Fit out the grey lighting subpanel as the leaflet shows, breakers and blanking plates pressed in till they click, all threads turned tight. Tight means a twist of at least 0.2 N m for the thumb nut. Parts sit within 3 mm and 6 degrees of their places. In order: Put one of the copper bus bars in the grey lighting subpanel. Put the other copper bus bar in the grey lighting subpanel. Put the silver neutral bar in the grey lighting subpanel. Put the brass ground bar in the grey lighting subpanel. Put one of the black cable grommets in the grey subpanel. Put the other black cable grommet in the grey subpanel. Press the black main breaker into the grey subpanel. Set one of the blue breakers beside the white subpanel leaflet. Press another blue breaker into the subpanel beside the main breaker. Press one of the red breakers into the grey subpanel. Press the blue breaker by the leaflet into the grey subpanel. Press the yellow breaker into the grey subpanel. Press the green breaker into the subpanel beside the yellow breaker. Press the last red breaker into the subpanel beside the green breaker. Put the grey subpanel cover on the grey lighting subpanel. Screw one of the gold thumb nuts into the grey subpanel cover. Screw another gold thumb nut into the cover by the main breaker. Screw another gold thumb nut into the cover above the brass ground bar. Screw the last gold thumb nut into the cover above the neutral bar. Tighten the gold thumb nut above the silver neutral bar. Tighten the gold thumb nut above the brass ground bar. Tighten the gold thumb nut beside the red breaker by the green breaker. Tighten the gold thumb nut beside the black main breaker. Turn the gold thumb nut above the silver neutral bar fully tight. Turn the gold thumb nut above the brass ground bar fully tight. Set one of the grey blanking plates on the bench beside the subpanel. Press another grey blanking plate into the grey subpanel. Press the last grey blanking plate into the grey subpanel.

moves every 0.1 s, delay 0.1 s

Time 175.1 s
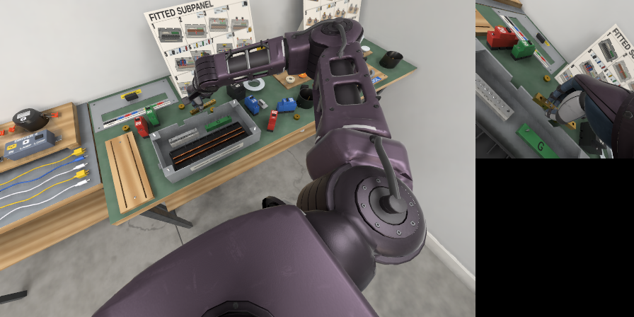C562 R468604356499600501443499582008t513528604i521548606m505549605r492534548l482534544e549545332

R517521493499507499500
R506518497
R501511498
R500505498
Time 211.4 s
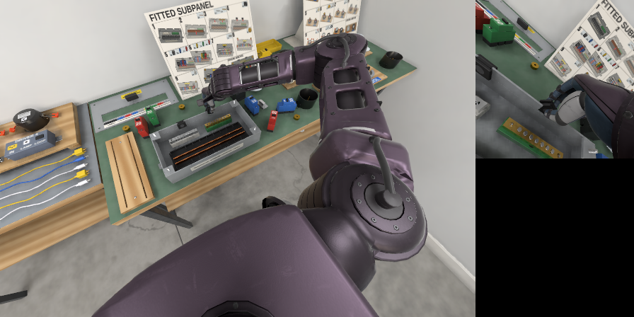C562 R470611366492600501450495586009t513527604i521548606m505549605r491536547l482535543e549548332

R499483499
R499485498501500498500
R499487498502499496500
R498491496504498491500
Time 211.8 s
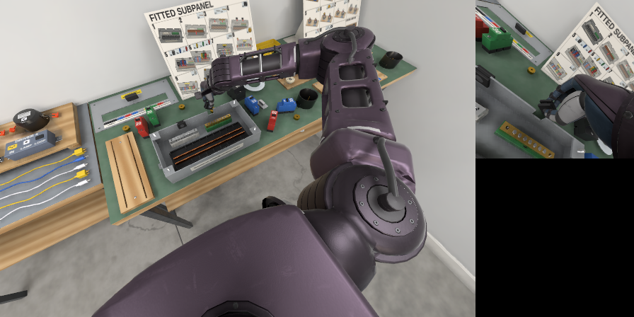C562 R470605367494600502449495586009t513527604i521548606m505549605r491536547l482535543e549545332

R497496494507497487500t503515495i497489495
R497499494509497485500e479491504
R497501493509497484500e477491504
R497500493510497484500e477490503
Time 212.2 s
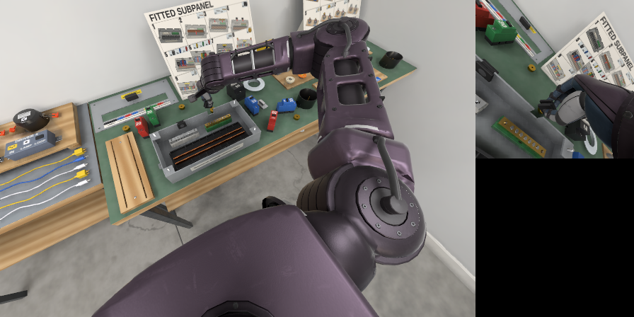C562 R470604365511599512445496584009t513527604i521548606m505549605r491536547l482535543e542542334

R497501493510497484500e477493502
R498501494509497487500
R498499495506498490500e484494501
R499499497504499494500e489492500
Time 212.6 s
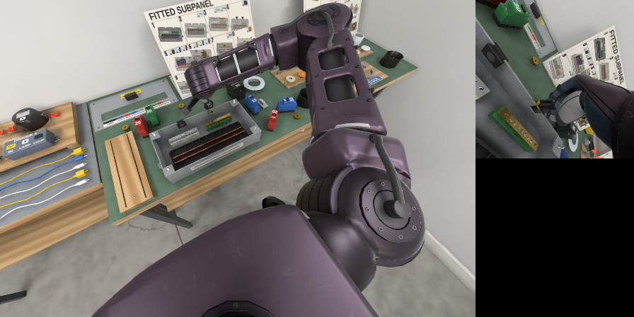C562 R470603364529592525441497581009t513527604i521548606m505549605r491536547l482535543e534538334

hold
hold
hold
hold
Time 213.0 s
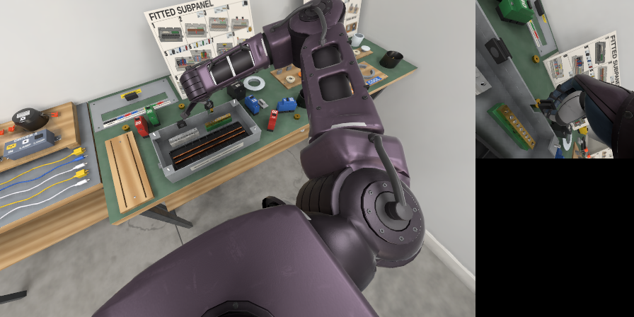C562 R470603363532591527441497581009t513527604i521548606m505549605r491536547l482535543e533537334

hold
R500500498501504502500e498497500
R501501498502508503500e495495500
R501501498502509504500e492492499
R500501498502508503500
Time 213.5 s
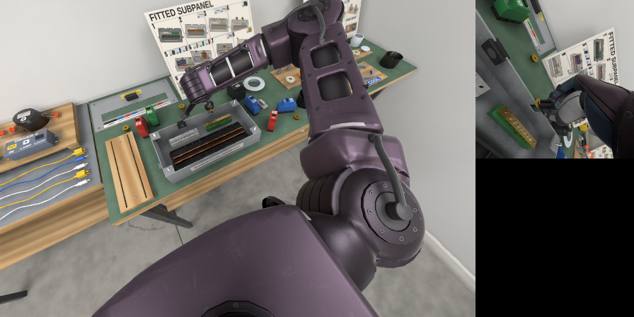C562 R470604363532591526447495584009t513527604i521548606m505549605r491536547l482535543e531536334

R500502499502505502500e495497500
R500503499e496497500
R500505499e497498500
R499505498e498501500
